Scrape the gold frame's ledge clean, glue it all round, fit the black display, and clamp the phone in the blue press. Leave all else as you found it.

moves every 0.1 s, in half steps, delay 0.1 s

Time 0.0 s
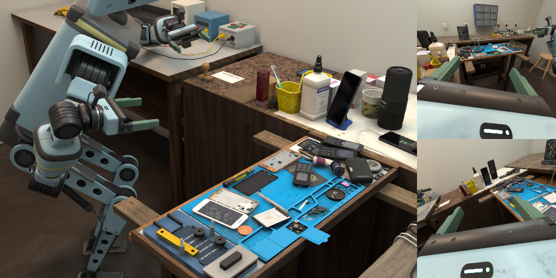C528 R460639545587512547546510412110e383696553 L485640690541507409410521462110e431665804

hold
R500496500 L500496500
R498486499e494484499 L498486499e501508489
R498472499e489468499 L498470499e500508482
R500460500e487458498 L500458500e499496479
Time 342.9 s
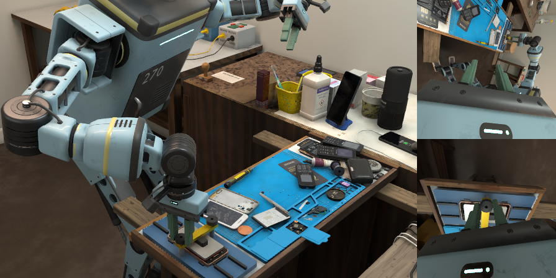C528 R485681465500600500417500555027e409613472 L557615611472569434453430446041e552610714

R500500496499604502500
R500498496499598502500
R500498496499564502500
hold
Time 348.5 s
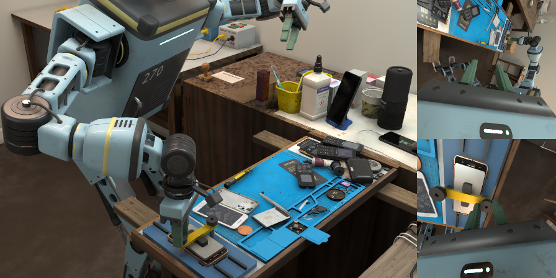C528 R485681465500600501462500408027e409612472 L557615611472569434453430446041e552610714

R504498497497606501500
R504498497497606501500
R504498497497606501500e503498499
R502498496498606499500
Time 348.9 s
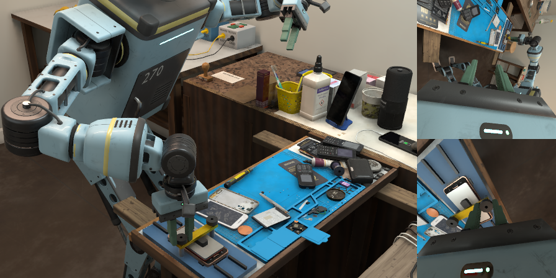C528 R485681465500600500408500461026e410613472 L557615611472569434453430446041e552610714

R502498496498606499500
R502498496497606501500
R502498496499606502500
R502498496499606502500e503496499
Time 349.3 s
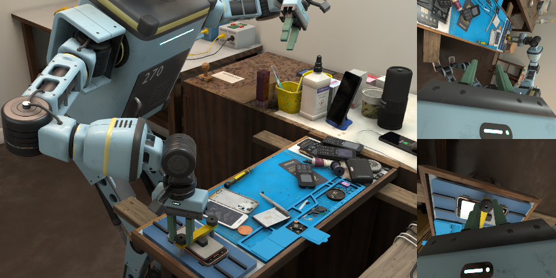C528 R485681465500600500407500538026e409613472 L557615611472569434453430446041e552610714

R502498496499606502500
R502498496499606502500
R501498498500600500500
R501498498498562499500
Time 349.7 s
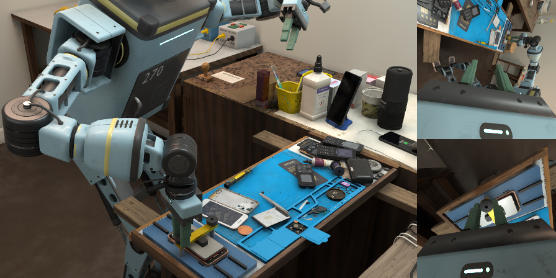C528 R485681465500600500460500592026e410613472 L557615611472569434453430446041e552610714

R501498498498524499500
hold
R501498498500500500500
hold
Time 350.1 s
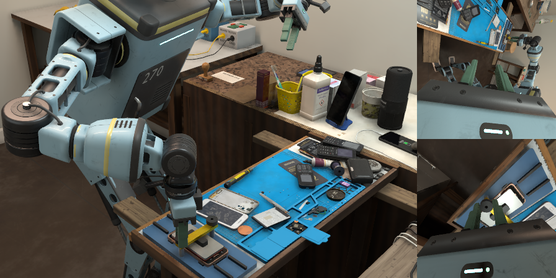C528 R485681465500600500479500598026e410613472 L557615611472569434453430446041e552610714

hold
R501498498500454500510
R501498498500408500500
R498500499500390500500e498492499
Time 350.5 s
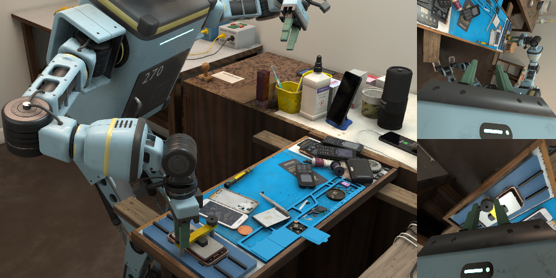C528 R485680465500600500458500591036e410613472 L557615611472569434453430446041e552610714

R498500499501388498500
R500500500501388498500
R499502502500390500500
R500500500500388500500
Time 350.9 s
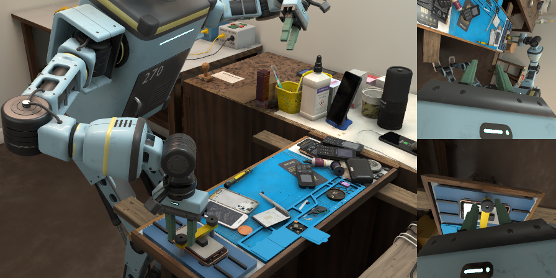C528 R485680465500600500405500531036e409612472 L557615611472569434453430446041e552610714

R500500500500388500500
R500500500500390500500
R500500500500388500500e498492499
R500500500501390498500
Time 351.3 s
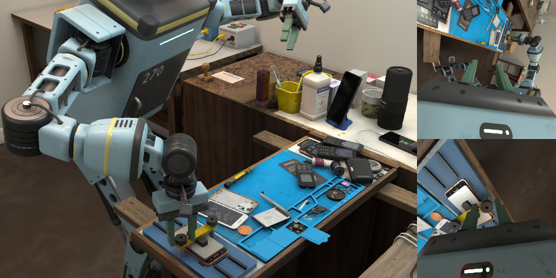C528 R485680465500600500413500451036e410613472 L557615611472569434453430446041e552610714

R500500500501388498500
R500500500500388500500
R500500500500388500500
R500500500502390501500
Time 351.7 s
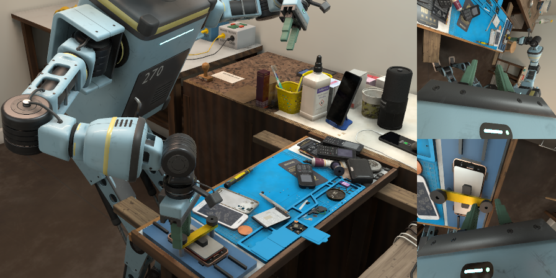C528 R485680465500600500477500403036e410612472 L557615611472569434453430446041e552610714

R500500500502390501500
R500500500501388498500e498492499
R500500500501388498500
R500498500500388500500
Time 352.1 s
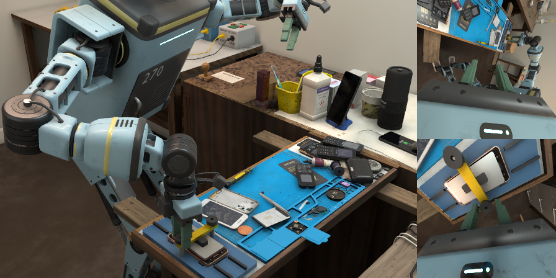C528 R485680465500600500556500417036e410612472 L557615611472569434453430446041e552610714

R500500500500390500500
R500500500501388498500
R500500500501390498500
R500500500500390500500
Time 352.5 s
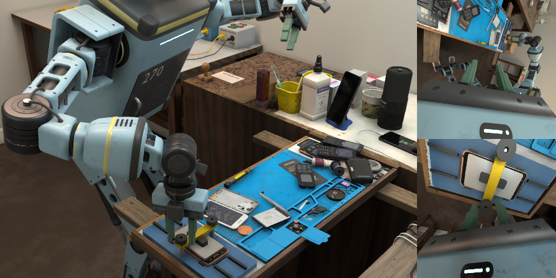C528 R485680465500600500599500484036e410612472 L557615611472569434453430446041e552610714

R500500500500388500500e503494499
R500500500500388500500
R500500500500390500500
R500500500502390501500
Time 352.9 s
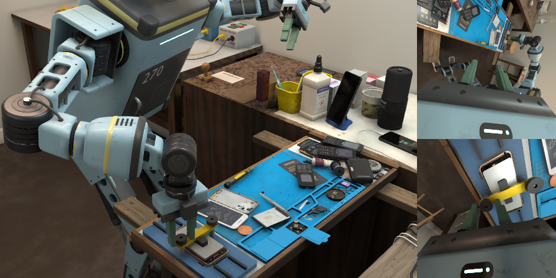C528 R485680465500600500579500562036e410611472 L557615611472569434453430446041e552610714

R500500500503404499463
R500500500500480500500
R500500500500562500500
R500500500499604502500e498494499
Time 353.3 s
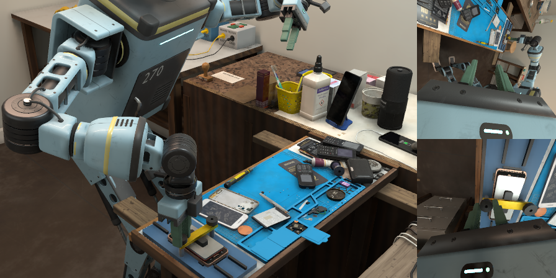C528 R485680465500600500551500586027e410611472 L557615611472569434453430446041e552610714

R500500500499610502500
R500500500499610502500
R500500500499612502500
R500500500499612502500
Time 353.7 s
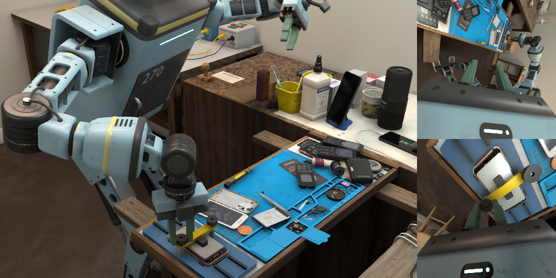C528 R485680465500600500598500522026e410611472 L557615611472569434453430446041e552610714

R502500501499610502500
R502500501499612502500
R502500501499612502500e503496499
R503500499499612502500
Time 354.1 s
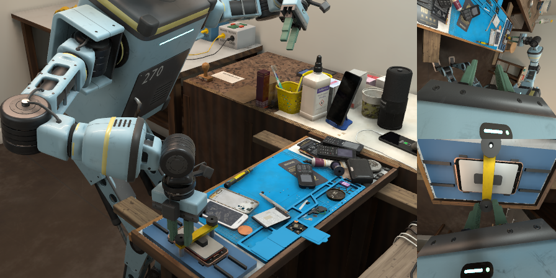C528 R485680465501600500582499443026e409612472 L557615611472569434453430446041e552610714

R503500499501610503500
R503500499501610503500
R503500499499610502500
R503500499500612500500
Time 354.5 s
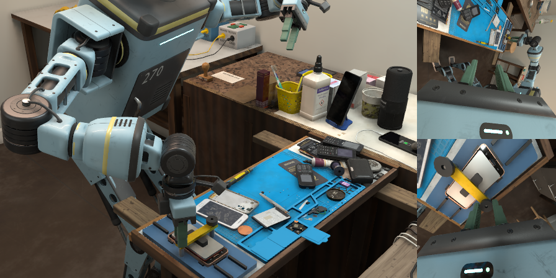C528 R485680465500600500515500401026e409612472 L557615611472569434453430446041e552610714

R504500497500612500500
R504500497500612500500e503496499
R504500497500612500500
R504500497499612502500
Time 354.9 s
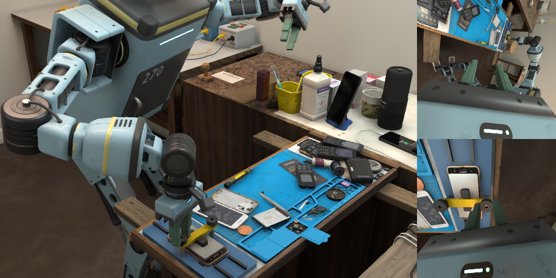C528 R485680465500600500438500422026e409612472 L557615611472569434453430446041e552610714

R504500497499614502500
R500500500499614502500
R500500500498614499500
R502500501498614499500
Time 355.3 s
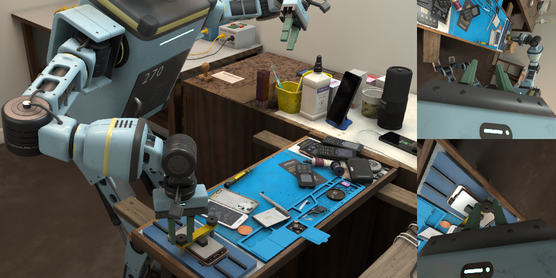C528 R485681465500600500400500491026e410613472 L557615611472569434453430446041e552610714

R502500501500616500500e503496499
R502500501500614500500
R503498499500614500500
R503498499500616500500
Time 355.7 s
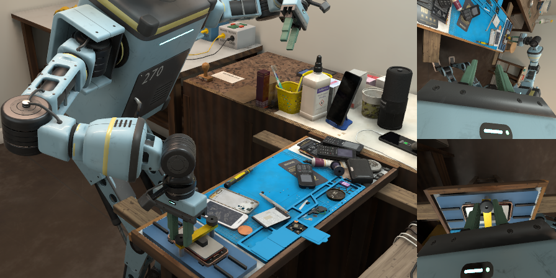C528 R485681465500600500426500567027e409612472 L557615611472569434453430446041e552610714

R503500499500606500500
R503500499500570500500
hold
hold
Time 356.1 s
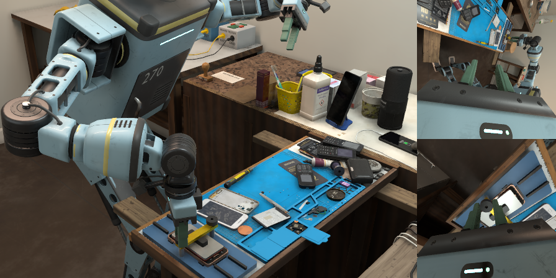C528 R485680465500600500477500597026e409613472 L557615611472569434453430446041e552610714

R501500498500502500500
hold
R501500498500494500510
R501500498500462500507
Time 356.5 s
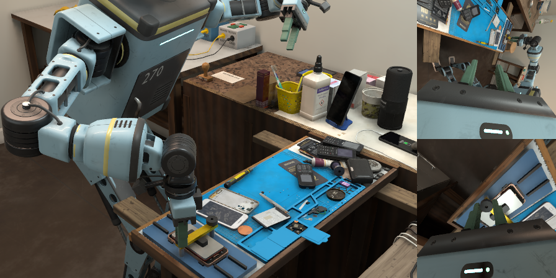C528 R485680465500600500478500598026e409613472 L557615611472569434453430446041e552610714

R501500498500426500500
R500500500500408500500e498492499
R500500500500404500500
R500498500500406500500
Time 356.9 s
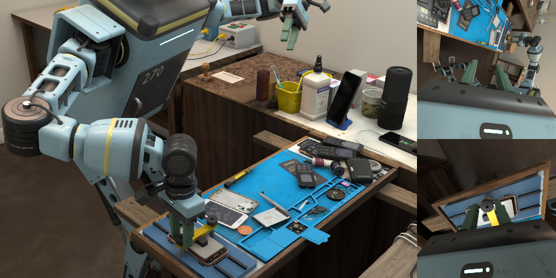C528 R485680465500600500431500573036e410613472 L557615611472569434453430446041e552610714

R500500500500412500500
R500500500501446498500
R500500500500480500500
hold
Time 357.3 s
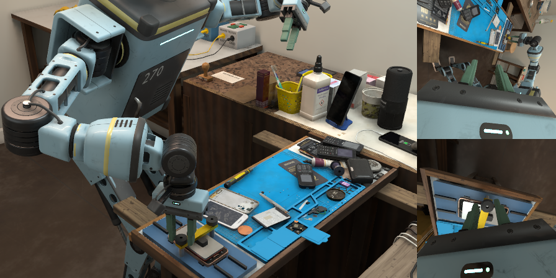C528 R485680465500600500405500531033e410613472 L557615611472569434453430446041e552610714

R500500500500500500467
hold
hold
hold
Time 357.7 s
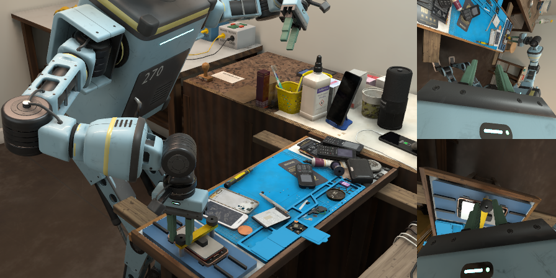C528 R485680465500600500405500530026e410613472 L557615611472569434453430446041e552610714

R503500499500508500500
R503500499500544500500
R503500499500584500500
R503500499500606500500
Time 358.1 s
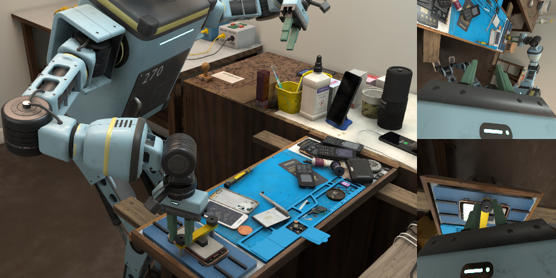C528 R485680465499600500412500548027e410613472 L557615611472569434453430446041e552610714

R503500499500604500500e500498500
R503500499498568499500
R503500499498528499500
R501500498500510500500
